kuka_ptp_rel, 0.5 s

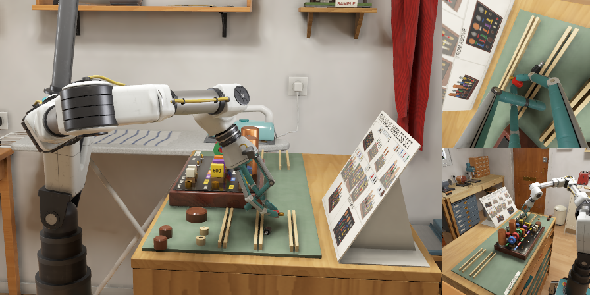R joints 129 58 -115 112 -101 66 60, 626 -226 51, 52 1 -85, -85 6 -52, 39, tips 0 54 154, 12 -1 198, -12 0 199. Torso joints 237. Base. Camera 610 -1574 527, -8 97 -23, 100 9 1

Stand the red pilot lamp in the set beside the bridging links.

PTP_REL {A1 -1.91, A2 4.52, A3 5.02, A4 -4.75, A5 27.21, A6 4.04, A7 3.87}
GRIP(40.0)
